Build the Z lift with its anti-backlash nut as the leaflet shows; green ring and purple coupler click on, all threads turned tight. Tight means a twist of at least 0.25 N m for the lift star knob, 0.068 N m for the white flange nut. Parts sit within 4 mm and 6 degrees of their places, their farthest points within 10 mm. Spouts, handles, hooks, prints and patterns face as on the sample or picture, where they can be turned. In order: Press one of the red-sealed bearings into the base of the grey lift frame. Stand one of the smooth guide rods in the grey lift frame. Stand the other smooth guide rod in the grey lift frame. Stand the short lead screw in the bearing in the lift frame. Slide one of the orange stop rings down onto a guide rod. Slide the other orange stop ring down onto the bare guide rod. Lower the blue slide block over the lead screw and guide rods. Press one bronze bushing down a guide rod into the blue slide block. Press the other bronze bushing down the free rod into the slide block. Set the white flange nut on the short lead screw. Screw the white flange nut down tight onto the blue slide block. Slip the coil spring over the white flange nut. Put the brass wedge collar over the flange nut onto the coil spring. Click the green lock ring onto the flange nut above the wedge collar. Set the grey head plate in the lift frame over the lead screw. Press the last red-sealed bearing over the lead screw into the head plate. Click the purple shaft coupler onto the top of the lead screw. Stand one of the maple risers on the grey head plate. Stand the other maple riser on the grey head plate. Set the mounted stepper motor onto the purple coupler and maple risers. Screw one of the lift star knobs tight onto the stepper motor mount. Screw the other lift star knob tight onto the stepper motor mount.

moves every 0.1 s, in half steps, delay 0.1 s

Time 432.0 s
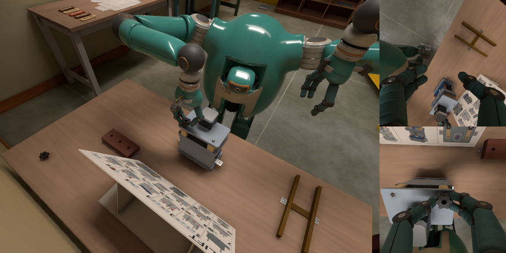C549 R507623360500600500413500550023t500480645i512520646m488519646e454569413 L600589355500600500487500401059t500539645i512462646m488462646e670555358

R500510500
R500512500t500510497
R500500500t500511497i500490497m500493498
R500498500
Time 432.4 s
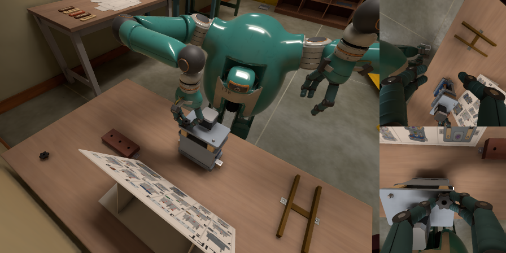C549 R508623361500600500413500550022t500480645i512520646m488518646e454569412 L600589355500600500487500401059t500539645i512462646m488462646e670555358

hold
hold
hold
hold
R499502498500542500500t500508497i500492497m500495498
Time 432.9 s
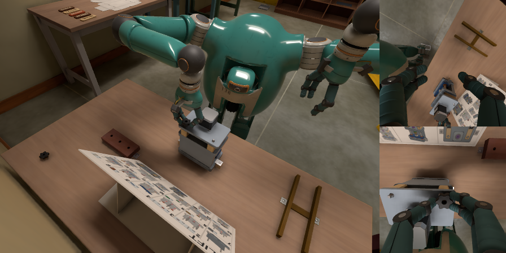C549 R508623360500600500413500550022t500480645i512520646m488519646e454569412 L600589355500600500487500401059t500539645i512462646m488462646e670555358

R499502498500586500500
R497502499500602500500t500509497i500491497m500494498
R497502499500598500500i500492498m500494499
R498498501501560502500i500491498
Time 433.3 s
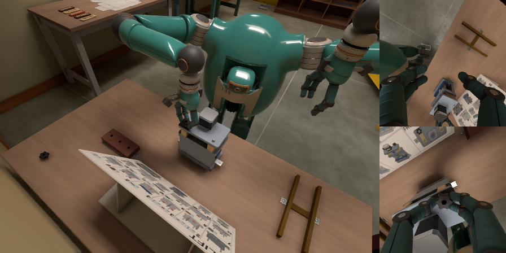C549 R507623360500600500457500590023t500480645i512520646m488519646e454568413 L600589355500600500487500401059t500539645i512462646m488462646e670555358

R500494500501520502500t500511496i500490497m500493498
Rt500513496m500492498
Rt500513495i500489496m500492497
hold
hold
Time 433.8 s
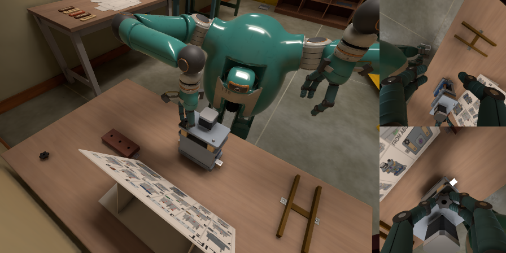C549 R507623360500600500473500596022t500480645i512520646m488518646e454567412 L600589355500600500487500401059t500539645i512462646m488462646e670555358

hold
Rt500510497i500492497m500494498
Rt500503499i500497499m500498499
Rt500499500i500501500m500501500
Rt500498500i500502500m500502500
Rt500497500i500503500m500503500
Rt500496500i500504500m500504500
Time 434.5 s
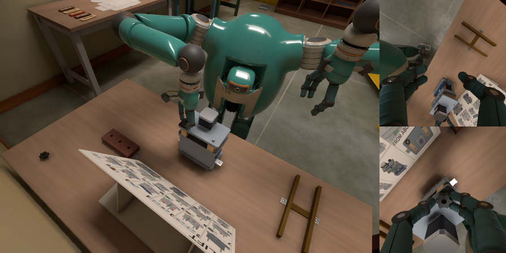C549 R507623360500600500473500596027t500477646i512522647m488520647e454567413 L600589355500600500487500401059t500539645i512462646m488462646e670555358

Rt500489500i500511500m500512500
Rt500488500i500511500m500513500
R501500502
hold
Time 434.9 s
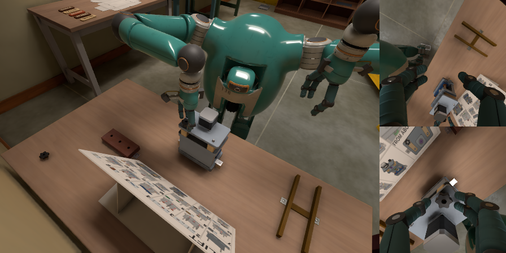C549 R507623360500600500473500596048t500467646i512532647m488531647e454567413 L600589355500600500487500401059t500539645i512462646m488462646e670555358

Ri500502500
hold
R501500504
R515504529
R525508550
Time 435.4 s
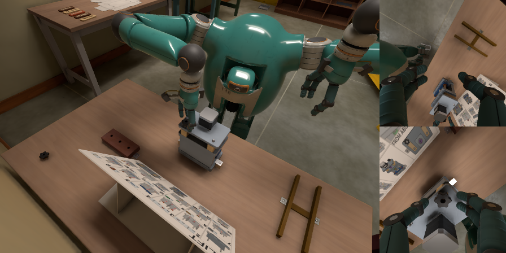C549 R508623361500600500473500596053t500464646i512535647m488535647e454567413 L600589355500600500487500401059t500539645i512462646m488462646e670555358

R509506537
R486502509
R475500490
R468500484500502500500
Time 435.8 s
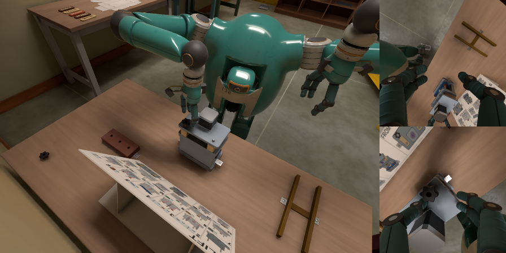C549 R509623366500600500472500596057t500461646i512535647m488535647e452567416 L600589355500600500487500401059t500539645i512462646m488462646e670555358

R465502492t500504499
R463500503t500505499
R468500516t500506499e484492527
R474500527t500508499
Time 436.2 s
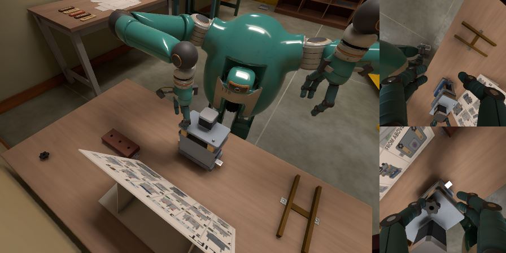C549 R501624366500600499473500596059t500458646i512535647m488535647e449567420 L600589355500600500487500401059t500539645i512462646m488462646e670555358

R480500537t500510499
R486500548t500511499
R508500550
R531500544t500501500
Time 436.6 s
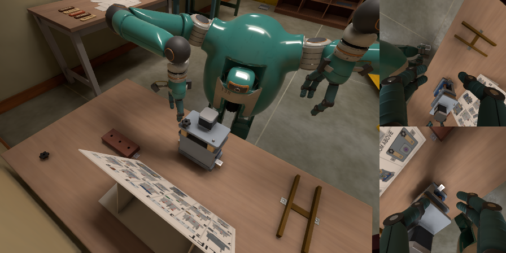C549 R499623375500600500473500596049t500468645i512535647m488535647e445566428 L600589355500600500487500401059t500539645i512462646m488462646e670555358

R547502517t500497500
R553500489t500496501
R537500467
R514500457
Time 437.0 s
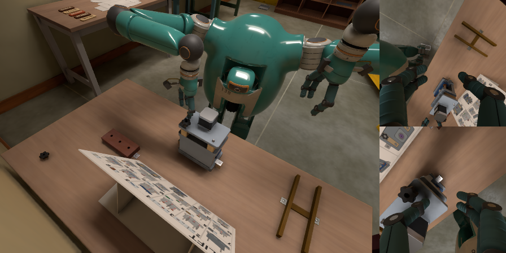C549 R509624374500600500473500596053t500465646i512535647m488535647e449566420 L600589355500600500487500401059t500539645i512462646m488462646e670556358

R500500460t500499500
R493500464
R481500466t500496500
R468500471t500495500
